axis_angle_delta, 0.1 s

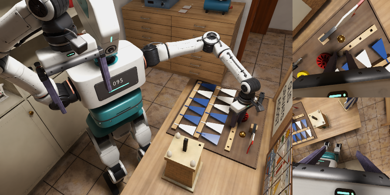R 331 -171 516, 0 0 -100, 0 -100 0, 128. L 471 474 42, -1 0 -100, -8 -100 0, 34. Base. Camera 776 -234 888, -62 36 -69, 56 82 -8

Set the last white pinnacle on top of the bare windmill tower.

right position: 0.0 0.0 0.0
left position: 0.0 0.1 -0.7
base: 0.0 0.0 0.0
